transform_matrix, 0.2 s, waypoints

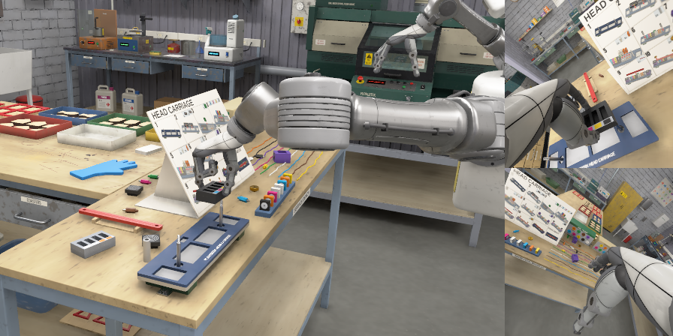R 413 -381 360, 0 0 -100, 100 0 0, 104, tips 9 -10 133, 25 112 135, 7 113 135, -11 113 131. L 600 329 139, 0 0 -100, -97 -23 0, 26, tips 14 -21 134, 18 -79 135, 7 -48 68, -11 -47 60. Base. Camera -17 1237 551, 47 -83 -31, -86 -51 5
right matrix: -0.001 1.000 -0.002 0.413 1.000 0.001 0.003 -0.381 0.003 -0.002 -1.000 0.360; gripper: 0.104; thumb: 0.009 -0.010 0.133; index: 0.025 0.112 0.135; middle: 0.007 0.113 0.135; ring: -0.011 0.113 0.131
left matrix: 0.235 -0.972 0.004 0.600 -0.972 -0.235 -0.004 0.329 0.004 -0.003 -1.000 0.139; gripper: 0.026; thumb: 0.014 -0.021 0.134; index: 0.018 -0.079 0.135; middle: 0.007 -0.048 0.068; ring: -0.011 -0.047 0.060
base: 0.000 0.000 0.000

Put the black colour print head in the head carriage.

right matrix: -0.001 1.000 -0.003 0.413 1.000 0.001 0.001 -0.381 0.001 -0.003 -1.000 0.360
left matrix: 0.230 -0.973 0.001 0.583 -0.973 -0.230 -0.003 0.389 0.003 0.000 -1.000 0.129; gripper: 0.011; thumb: 0.015 -0.050 0.126; index: 0.021 -0.050 0.126; ring: -0.011 -0.046 0.061
